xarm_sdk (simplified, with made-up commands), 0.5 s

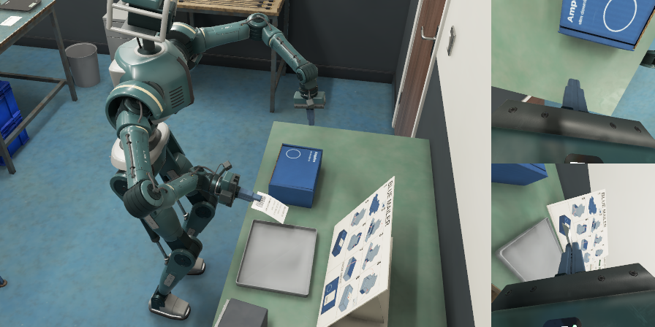R 444 -258 945, 98 -8 -17, 17 -2 98, 0. L 563 197 947, 16 -2 -99, -99 4 -16, 0. Base. Camera 667 -1404 2080, -17 74 -65, 98 22 -1
right.set_servo_cartesian([443.5, -258.5, 945.2, 100.1, -0.6, 85.4])
right.set_gripper_position(2)
left.set_servo_cartesian([562.9, 197.3, 946.7, -171.0, -0.5, -92.6])
left.set_gripper_position(0)
base.move(0.0, 0.0, 0.0)

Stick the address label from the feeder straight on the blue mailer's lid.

right.set_servo_cartesian([464.1, -136.2, 943.8, 100.1, -0.6, 86.5])
left.set_servo_cartesian([562.9, 197.3, 946.5, -171.0, -0.5, -92.6])
